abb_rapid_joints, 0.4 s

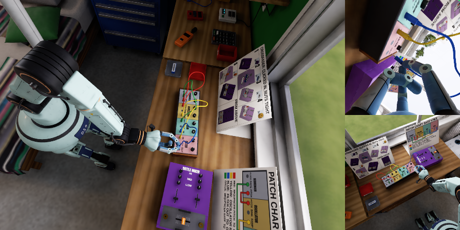R joints 11 30 128 -17 -57 6, 585 -60 992, 94 5 -33, 33 2 94, 13, tips 0 27 99, 7 4 146, -7 4 146. Torso joints 280. Base. Camera 555 -274 1759, -1 43 -90, 98 17 6
MoveAbsJ [11.0,29.7,128.2,-16.6,-56.9,5.8], vmax, fine, tool0;
g_MoveTo 13.2;
Set_thumb [0.0,27.4,99.1];
Set_index [6.8,4.4,145.9];
Set_middle [-7.3,4.0,145.9];
Set_torso [280.0];
Set_base [0.0,0.0,0.0];

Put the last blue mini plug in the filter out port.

MoveAbsJ [11.0,29.9,127.0,-17.0,-53.6,1.9], vmax, fine, tool0;
g_MoveTo 0.0;
Set_thumb [0.0,27.3,100.0];
Set_index [-3.4,2.7,140.6];
Set_middle [3.1,2.9,140.6];
Set_base [0.1,0.1,0.0];
